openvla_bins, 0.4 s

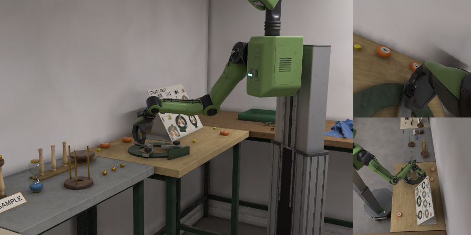R -185 111 2112, -1 97 23, -59 -20 78, 44, tips 15 17 124, 24 76 126, 6 77 126, -10 40 66. Base. Camera 537, 1 -98 -18

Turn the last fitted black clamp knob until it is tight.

128 128 128 128 128 128 75 128 132 128 128 122 128 128 123 128 128 128 128 128 128 128
